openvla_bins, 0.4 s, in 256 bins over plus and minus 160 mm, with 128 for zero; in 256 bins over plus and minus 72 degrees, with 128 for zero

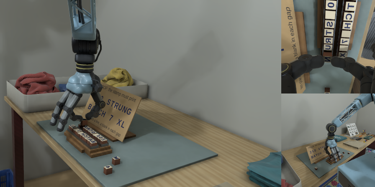R -204 93 1069, -7 97 25, -79 10 -61, 12, tips 0 -20 158, 30 100 174, 0 16 160, -30 100 174. Base. Camera 443, 8 -97 -25

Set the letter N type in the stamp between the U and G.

128 134 130 129 128 128 0 128 128 128 128 128 128 128 128 128 128 128 128 128 128 128
